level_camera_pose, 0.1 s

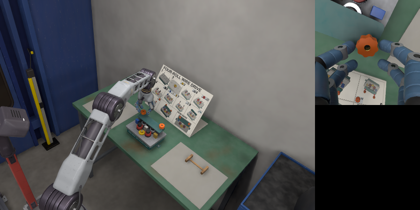R 12 1042 1160, -1 100 0, -94 -1 35, 37, tips 18 -27 146, 18 26 147, -18 25 147, -18 -26 147. Base. Camera 1156, 6 65 76, 100 -9 0
R503760540499600500406499535037t500500500i500500500m500500500r500500500 B500500500

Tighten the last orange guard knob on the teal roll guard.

R501760540499600500401499485037
